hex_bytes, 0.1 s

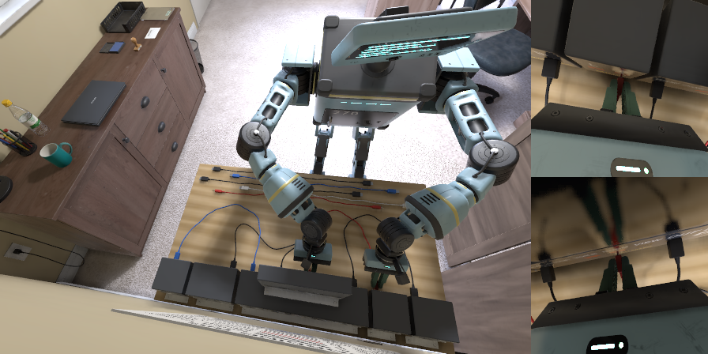R 71 869 136, -8 87 -49, -99 0 15, 10. L 278 871 104, -7 87 -48, -99 1 16, 10. Base. Camera 932, -7 86 50, 100 8 0

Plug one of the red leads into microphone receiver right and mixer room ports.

82D801819800800800FFD82E80081A800800800FFF7FC8007FF
